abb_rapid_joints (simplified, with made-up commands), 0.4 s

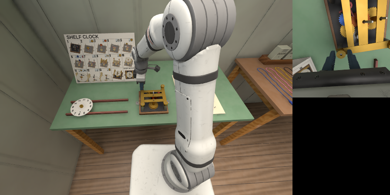R joints -22 21 112 0 47 114, 498 180 86, 0 0 -100, -100 3 0, 31. Torso joints 410. Camera -2 150 625, 60 0 -80, 0 -100 0
MoveAbsJ [-22.4,20.6,112.2,-0.1,47.2,114.4], v10, fine, tool0;
g_MoveTo 30.6;
Set_torso [409.6];

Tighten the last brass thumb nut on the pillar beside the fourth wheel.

MoveAbsJ [-22.2,20.5,112.3,-0.1,47.0,61.8], v10, fine, tool0;
